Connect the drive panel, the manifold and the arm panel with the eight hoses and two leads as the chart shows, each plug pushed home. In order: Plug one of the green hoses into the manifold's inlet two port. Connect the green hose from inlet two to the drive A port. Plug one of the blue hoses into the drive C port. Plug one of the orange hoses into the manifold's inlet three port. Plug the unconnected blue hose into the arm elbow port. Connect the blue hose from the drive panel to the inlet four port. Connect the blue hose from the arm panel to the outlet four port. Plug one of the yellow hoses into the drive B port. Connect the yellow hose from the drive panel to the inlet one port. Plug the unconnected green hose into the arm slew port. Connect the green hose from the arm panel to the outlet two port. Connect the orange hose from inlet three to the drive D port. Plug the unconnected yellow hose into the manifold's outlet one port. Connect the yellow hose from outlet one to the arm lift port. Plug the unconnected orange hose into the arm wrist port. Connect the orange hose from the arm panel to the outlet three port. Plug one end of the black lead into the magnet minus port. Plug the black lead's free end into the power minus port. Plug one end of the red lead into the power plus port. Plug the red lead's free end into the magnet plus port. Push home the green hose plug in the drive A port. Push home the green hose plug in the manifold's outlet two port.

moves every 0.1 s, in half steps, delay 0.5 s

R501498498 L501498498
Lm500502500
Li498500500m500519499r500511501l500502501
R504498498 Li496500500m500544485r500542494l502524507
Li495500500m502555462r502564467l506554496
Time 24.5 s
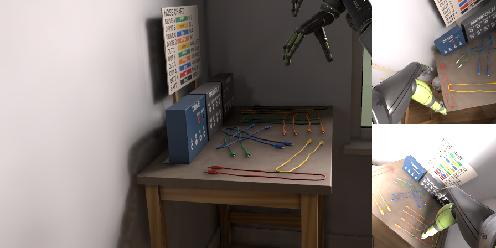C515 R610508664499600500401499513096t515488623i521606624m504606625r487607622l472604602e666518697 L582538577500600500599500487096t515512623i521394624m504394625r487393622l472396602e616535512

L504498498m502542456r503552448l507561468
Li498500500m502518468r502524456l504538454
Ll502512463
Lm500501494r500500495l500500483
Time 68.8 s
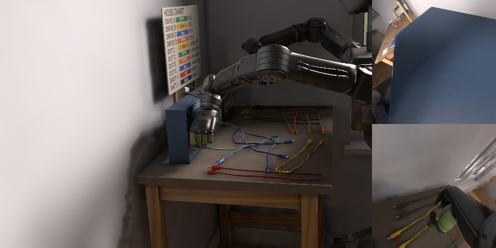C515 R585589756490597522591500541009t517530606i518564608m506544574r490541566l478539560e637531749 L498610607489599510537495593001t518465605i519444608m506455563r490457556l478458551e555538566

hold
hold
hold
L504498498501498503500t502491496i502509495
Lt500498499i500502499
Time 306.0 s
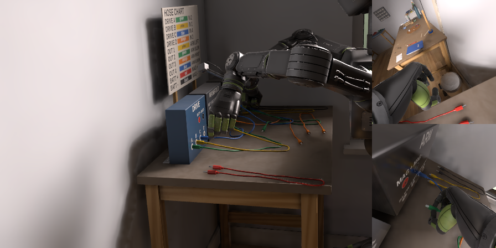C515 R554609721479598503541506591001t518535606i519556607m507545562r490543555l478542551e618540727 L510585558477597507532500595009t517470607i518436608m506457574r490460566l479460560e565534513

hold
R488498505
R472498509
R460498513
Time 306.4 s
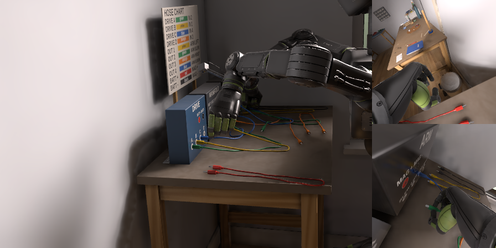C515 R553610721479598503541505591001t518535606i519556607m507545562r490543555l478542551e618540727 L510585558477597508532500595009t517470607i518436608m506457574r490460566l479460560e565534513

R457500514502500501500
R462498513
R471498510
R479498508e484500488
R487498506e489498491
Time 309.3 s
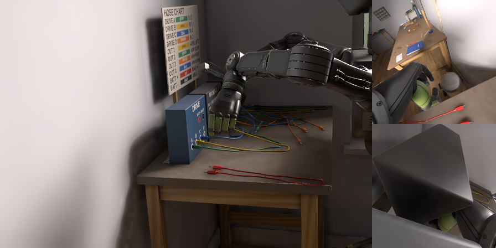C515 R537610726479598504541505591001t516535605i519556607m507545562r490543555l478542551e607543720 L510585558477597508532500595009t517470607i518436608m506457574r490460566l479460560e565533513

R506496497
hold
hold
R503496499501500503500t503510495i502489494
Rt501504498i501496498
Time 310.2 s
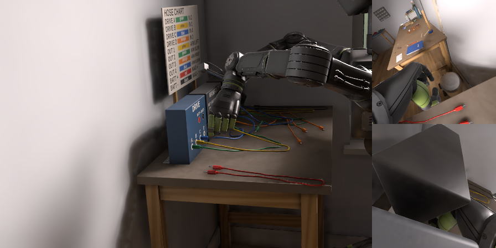C515 R537610726479598504541505591001t517535605i519556607m507545562r490543555l478542551e608542720 L510586558477597507532500595009t517470607i518436608m506457574r490460566l479460560e565533512

R504486500t500498500m500498507r500499503l500499503
R508482498t501500500m500499508r500498507l501498506
R526476492500496500500m500500506r500499503l500499503
R545470487500492500500t500501500i500500501m500500505r500500502l500500503
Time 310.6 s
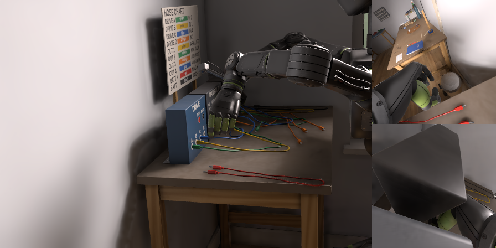C515 R537609726477597504541505591004t517533606i518559608m507545562r490543555l478542551e608542721 L510585558477597508532500595009t517470607i518436608m506457574r490460566l479460560e565533512

R561472483499488502500r500500502l500500502
R568476480499486502500
R554482483500490500500r500500502
R531488491500496500500r500500502l501500501
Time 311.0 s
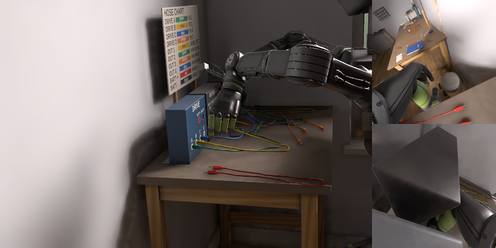C515 R538607726478598504541505591010t517529606i518564607m507543569r490542559l478540554e609541721 L510585558477597508532500595009t517470607i518436608m506457574r490460566l479460560e565533512

R512494495500498500500l501500501
hold
Rr500499501
hold
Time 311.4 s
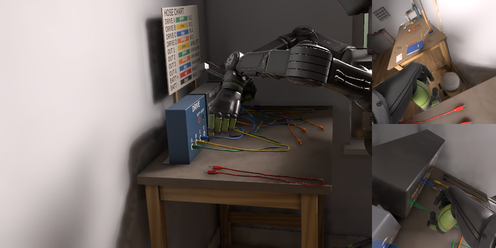C515 R550602722477597502533506594009t517530607i518565608m507543574r490541563l478540558e620537727 L510585558477597508532500595009t517470607i518436608m506457574r490460566l479460560e565533512

hold
R504486493500494500500t500497500i500503500
R505470487500486500500
R509450477501476498500
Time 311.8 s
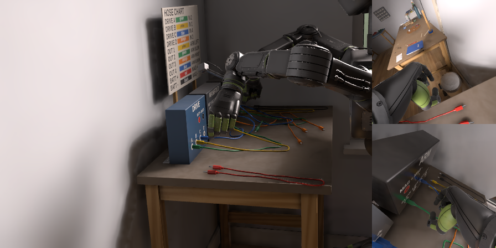C515 R553600721477597502530505595009t517530606i518565608m507543574r490541565l479539559e623536729 L510586558477597507532500595009t517470607i518436608m506457574r490460566l479460560e565533513

R511436469501466498500e528470500
R513442461501458498500e533472503
R514456457501454498500
R515474455501450498500
R515490455503448499500
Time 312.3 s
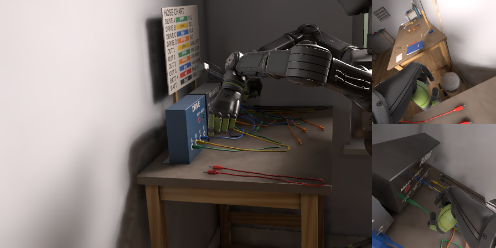C515 R554597719477597501526505597012t517528606i518567608m507543574r490540566l479539559e624535729 L510585558477597507532500595009t517470607i518436608m506457574r490460566l479460560e565533513

R516498454502448501500
R515498451500448500500
R517502452501448498500
R515510455502452501500
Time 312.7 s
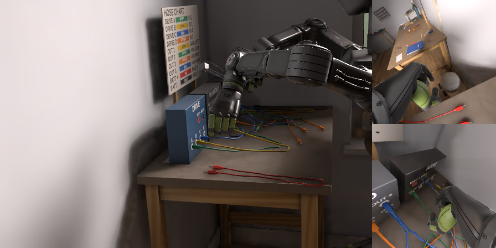C515 R557586711479598496496504600013t517527606i518567608m507543574r490540566l479539559e631530730 L510585558477597508532500595009t517470607i518436608m506457574r490460566l479460560e565533513

R512526460502458501500e517512510
R511542465500462500500
R511552469500466500500
R511554474500472500500
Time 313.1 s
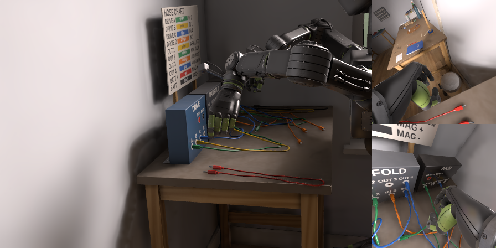C515 R560585701482598490458502591013t517527606i518567608m507543574r490540566l479539559e637531732 L510585558477597507532500595009t517470607i518436608m506457574r490460566l479460560e565533513

R508542482500480500500
R505526487500486500500
R504512493
R504502498499498502500
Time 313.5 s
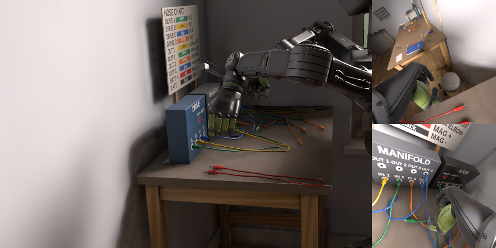C515 R562591692487598486431501572013t517527606i518567608m507543574r490540566l479539559e640535735 L510585558477597508532500595009t517470607i518436608m506457574r490460566l479460560e565534513

hold
hold
hold
R498510496500498500500t500502499i500498499
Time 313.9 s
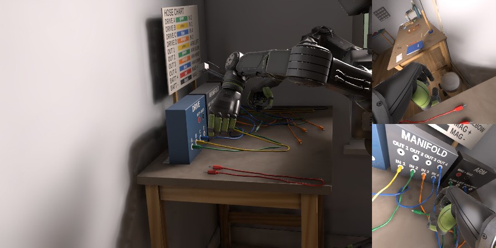C515 R564600687489598485420501559013t517527606i518567608m507543574r490540566l479539559e640539736 L510585558477597507532500595009t517470607i518436608m506457574r490460566l479460560e565534513

R494524490500496500500t501507498i501493497m500500498r500500498l500500499
R491540483500494500500t500503499i500497499m499500500r500500501l500499500
R489550479502494501500t501507497i501493497m500500498r500500498l500500499
R490552478502494501500t500499500i500499500m500500501r500500501l500500501e459514490
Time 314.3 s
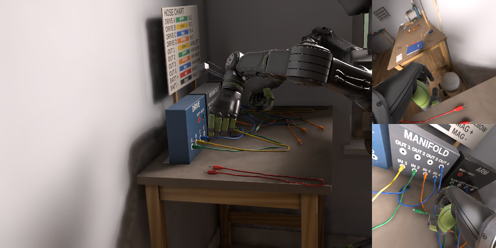C515 R564601687489598484419500559013t517527606i518567608m507543574r490540566l479539559e640540736 L510585558477597507532500595009t517470607i518436608m506457574r490460566l479460560e565534513

R492548482500494500500t500504499i501495498m500500499r500501498l500501499e467514492
R494538490t499497502i499503502m500500502r500500502l500500501e479516497
R500530496i499503502r500500501e488514500
R503520499
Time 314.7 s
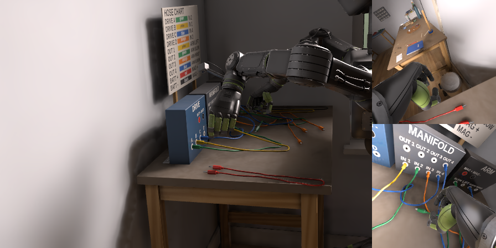C515 R563606685490598484417500556007t518532605i518563606m506543573r490540565l479539559e637542736 L510585558477597507532500595009t517470607i518436608m506457574r490460566l479460560e565534513

R503512499
Ri500501501
hold
R502500501
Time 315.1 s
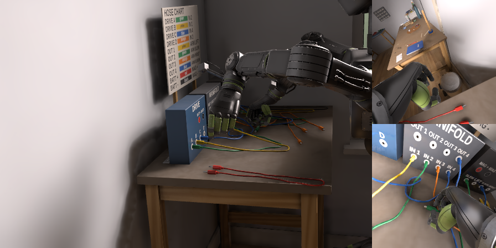C515 R560617681490598484415500553003t518534605i519560605m506543573r490541564l478540558e630545734 L510585558477597507532500595009t517470607i518436608m506457574r490460566l479460560e565533513

hold
hold
Rt500504501i500495500
hold
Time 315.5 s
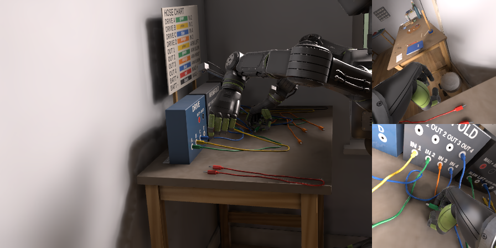C515 R560620681490598484415500553008t517531606i518564608m506543574r490540566l478539559e629547734 L510585558477597508532500595009t517470607i518436608m506457574r490460566l479460560e565533513

Rt500504500i500494499
Ri501494499
Ri500499499
Rt501501498i501495497m500500499
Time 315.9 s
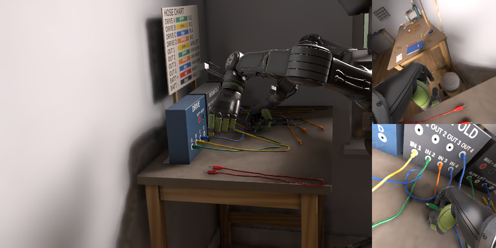C515 R560620681490598484415500553008t517531606i518564608m506543574r490540566l478539559e629547734 L510585558477597508532500595009t517470607i518436608m506457574r490460566l479460560e565534513

Rt501507495i502489494m500500497r500500497l501500498
Rt502513492i503484491
Rt502514493m500500497r500500497l501500497
Ri503486492m500500497r500500497l501500497
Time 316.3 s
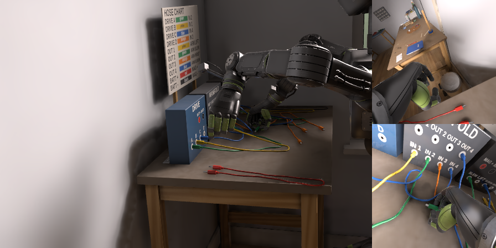C515 R560620681490598484415500553002t517535607i518560609m506543574r490540566l478539559e629547734 L510585558477597507532500595009t517470607i518436608m506457574r490460566l479460560e565534513

Ri501486492m500500497
Rm500500497r500500497l500500498
Rm500500497r500500497l500500498
hold
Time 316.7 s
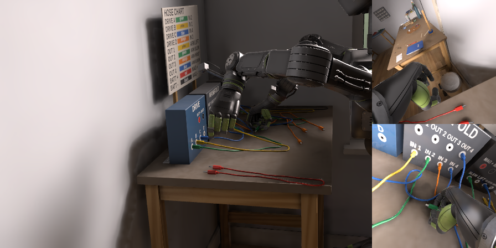C515 R560620681490598484415500553000t518536605i519558607m506543572r490540564l479539558e629547734 L510585558477597507532500595009t517470607i518436608m506457574r490460566l479460560e565534513

Ri502485492m500500497r500501497l500501498
hold
hold
Rt502514493i503485491m500501498r499501499l500501499
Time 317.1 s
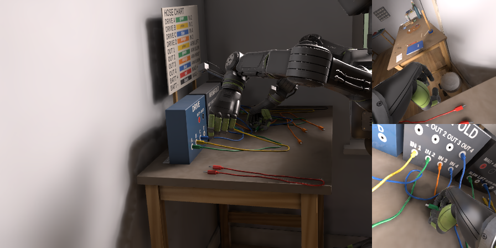C515 R560620681490598484415500553000t518536605i519557607m506543568r490540561l479539555e629547734 L510585558477597508532500595009t517470607i518436608m506457574r490460566l479460560e565533513

hold
hold
Rm500501499r500502499l500501499
Rm500501500r500501499
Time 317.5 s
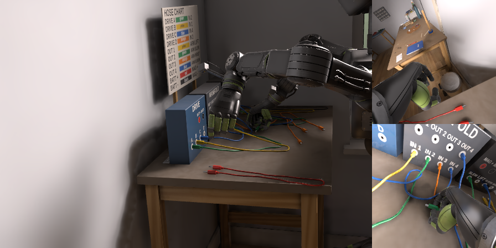C515 R560620681490598484415500553000t518536605i519557608m507543565r490541557l479540553e629547734 L510585558477597508532500595009t517470607i518436608m506457574r490460566l479460560e565534513

Rt501511494i503488493m500500501r500501501l500500501
R503498499503498499500t500504498i501496497m500499506r500499502l501498504
Rt500497501i500504500m500498510r500498505l501498507
R503498499497500501500t500495501i500505500m500499509r500498508l500499504
R502496501t500495501i499505500m500500506
R500494500i499504500l500500502
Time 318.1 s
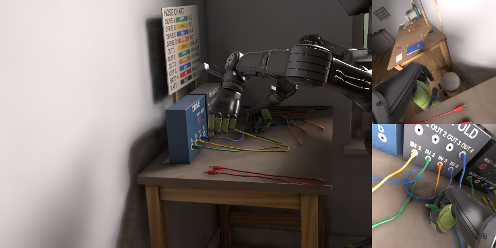C515 R560620681490598484415500553000t518536605i518557608m506545562r490543556l478542551e629547734 L510585558477597508532500595009t517470607i518436608m506457574r490460566l479460560e565534513

Ri499503500r500500502
Rt500501500
Rt500501500
R502498501l501500501
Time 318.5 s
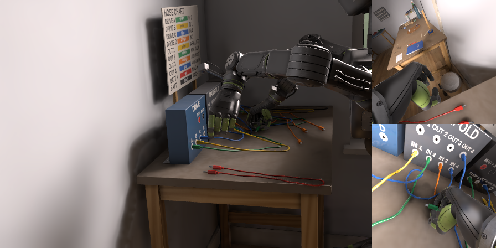C515 R561620681490598484415500553003t518533606i518560608m507543572r490540561l478540557e629547734 L510585558477597508532500595009t517470607i518436608m506457574r490460566l479460560e565534513

hold
Rt500504500i500497501l501499501
Ri501496500
Ri501495500
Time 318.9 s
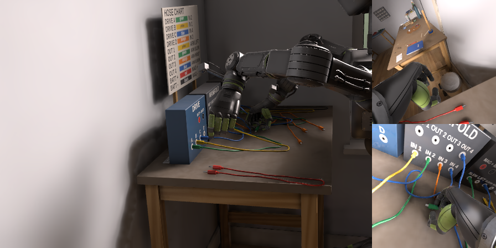C515 R560619681490598484415500553008t518530606i518564607m507543574r490540566l478540558e629547734 L510585558477597508532500595009t517470607i518436608m506457574r490460566l479460560e565533513

Rt500502500i501495500
Rt500499500i499500500
Rt500503497i500495497m500500499r500500499l500500499
Rt501510494i502489493m500500497r500500497l500500497
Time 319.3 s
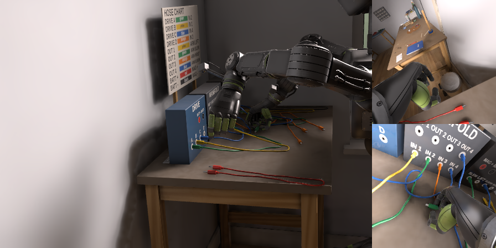C515 R560619681490598484415500553007t518532606i518563608m507543574r490540566l479539559e629547735 L510585558477597508532500595009t517470607i518436608m506457574r490460566l479460560e565533513

Rt502515491i503485491
Rt502514493i503486493m500500497r500500497l501500497
Rm500500497r500500497l501501497
Rm500500497
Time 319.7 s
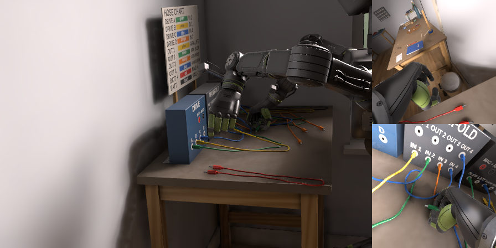C515 R560619681490598484415500553002t518534607i518560608m507543574r490540566l479539560e629547735 L510585558477597507532500595009t517470607i518436608m506457574r490460566l479460560e565533513

Rr500500498l500500498
R503498499503500499500t501511494i502490494r500501500l501500500
R503498499504500498500t500503499i500498498m500500502r500500502l500500502
R503498499500500500500t500496501i500505500m500501504l500500502
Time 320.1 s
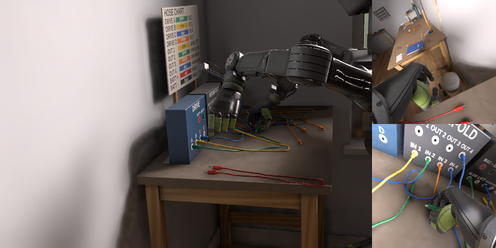C515 R560619681490598484415500553000t518536605i519557607m507544571r490540563l479539557e629547735 L510585558477597507532500595009t517470607i518436608m506457574r490460566l479460560e565534513

R500496500t499495502i499506501r500500502l500500503
Rt499495502i499505501m500500502r500500502l500500503
R502494501499500502500t500497500i499504501m499500502r500500502l500500502
Rt500500499r500500502l500500502
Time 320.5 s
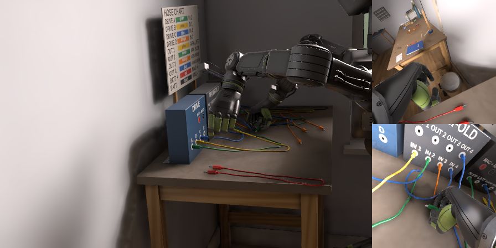C515 R560619681490598484415500553000t518536606i518557607m507544568r490540560l479540554e629547734 L510585558477597507532500595009t517470607i518436608m506457574r490460566l479460560e565534513

Rm500500502r500500502
hold
hold
Rt500501500
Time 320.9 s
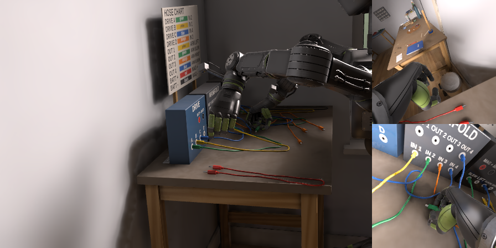C515 R560619681490598484415500553007t517531607i518562608m507544572r490540563l479540558e629547734 L510585558477597507532500595009t517470607i518436608m506457574r490460566l479460560e565534513

Rt500505500i500495500
hold
Rt500503500i501495500
Rt500501500i501495500
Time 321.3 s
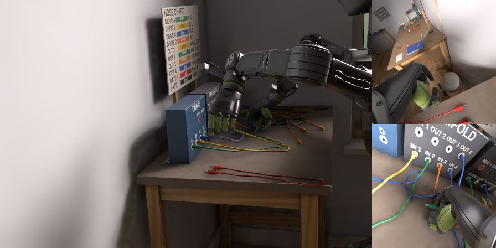C515 R560619681490598484415500553008t517531607i518564608m506544574r490540566l479539559e629547735 L510585558477597508532500595009t517470607i518436608m506457574r490460566l479460560e565533513

Rt501500498i501496498
Rt501507495i502490494m500500497r500500498l500500498
Rt502514492i503485491r500500497
Rt502515492m500500497l501500497
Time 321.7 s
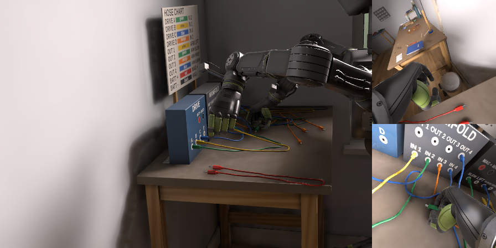C515 R560619681490598484415500553003t517535607i518561608m507544574r490540566l479539560e629547735 L510585558477597508532500595009t517470607i518436608m506457574r490460566l479460560e565533513

Rm500500497r500500497
Rm500500497r500500497l501501498
Rt501511495i502489494m500500497l500500498
Rt500507497i501493496m500500497r500500497l500500498
